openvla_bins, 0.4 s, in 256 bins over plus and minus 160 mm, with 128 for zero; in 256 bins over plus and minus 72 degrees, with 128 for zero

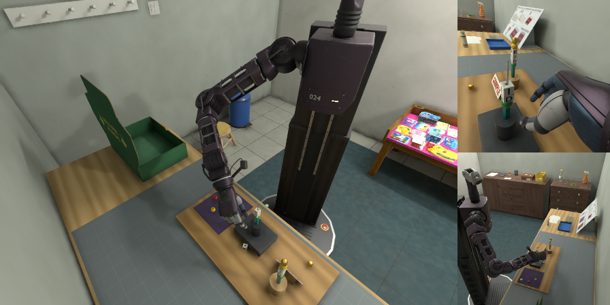R 49 206 699, 53 74 42, -13 56 -82, 17, tips 13 18 104, 13 60 105, 5 37 62, -9 34 55, -18 32 50. Base. Camera 727, -2 -76 -65

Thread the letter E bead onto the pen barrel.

125 145 131 128 102 120 55 128 128 128 128 128 128 128 128 128 128 128 128 128 128 128 128 128 128
